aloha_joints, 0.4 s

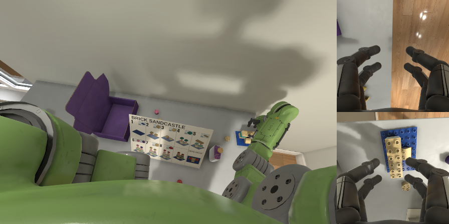R joints 33 -2 42 53 143 113 -70, 449 -439 100, 1 -1 -100, -100 1 -1, 46, tips 18 -31 147, 18 31 146, -18 31 146, -18 -31 146. L joints 98 -31 58 90 108 161 10, 37 505 222, 0 0 -100, -100 0 0, 46, tips 18 31 147, 18 -31 147, -18 -31 147, -18 31 147. Torso joints 836. Base. Camera 94 10 882, 45 8 -89, 17 -98 0
[1.713, -0.538, 1.013, 1.574, 1.892, 2.810, 0.178, 0.36, 0.018, 0.031, 0.147, 0.018, -0.031, 0.147, -0.018, -0.031, 0.147, -0.018, 0.031, 0.147, 0.578, -0.038, 0.741, 0.930, 2.490, 1.978, -1.215, 0.36, 0.018, -0.031, 0.147, 0.018, 0.031, 0.146, -0.018, 0.031, 0.146, -0.018, -0.031, 0.146, 0.836, 0.000, 0.000, 0.000]

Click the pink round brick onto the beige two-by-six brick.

[1.713, -0.538, 1.013, 1.574, 1.893, 2.810, 0.178, 0.36, 0.018, 0.030, 0.146, 0.018, -0.031, 0.147, -0.018, -0.031, 0.147, -0.018, 0.031, 0.147, 0.517, -0.045, 0.769, 1.015, 2.461, 2.150, -0.727, 0.36, 0.018, -0.031, 0.147, 0.018, 0.031, 0.146, -0.018, 0.031, 0.146, -0.018, -0.032, 0.146, 0.836, 0.000, 0.000, 0.000]
